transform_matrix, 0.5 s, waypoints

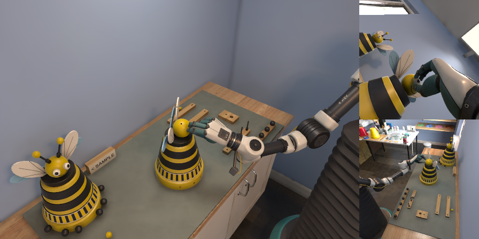R 696 -287 274, 56 -78 -26, 54 11 83, 13, tips 15 32 124, 24 59 125, 6 61 124, -10 43 56, -22 42 50. Base. Camera 975 398 928, -25 -73 -63, -95 32 -1
matrix: 0.625 0.539 0.565 0.696 0.610 0.114 -0.784 -0.287 -0.486 0.835 -0.258 0.274; gripper: 0.013; thumb: 0.015 0.032 0.124; index: 0.024 0.059 0.125; middle: 0.006 0.061 0.124; ring: -0.010 0.043 0.056; little: -0.022 0.042 0.050
base: 0.000 0.000 0.000

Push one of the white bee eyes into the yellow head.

matrix: 0.625 0.538 0.565 0.697 0.610 0.114 -0.784 -0.288 -0.486 0.835 -0.257 0.274; gripper: 0.023; thumb: 0.015 0.027 0.124; index: 0.024 0.065 0.126; middle: 0.006 0.066 0.125; ring: -0.010 0.044 0.056
